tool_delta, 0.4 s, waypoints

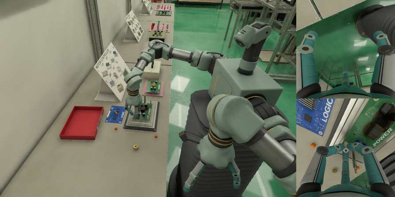R -72 758 840, 0 100 0, 99 0 -12, 8, tips 0 -12 145, 11 6 146, -10 5 146. L 183 512 311, 0 100 0, -7 0 100, 142, tips 0 82 147, 71 -41 147, -71 -41 147. Base. Camera 823, 1 61 79, 100 -1 0

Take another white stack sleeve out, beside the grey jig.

R492500434500500500492t500511494i483491489m516491489 L500500500 B500500500
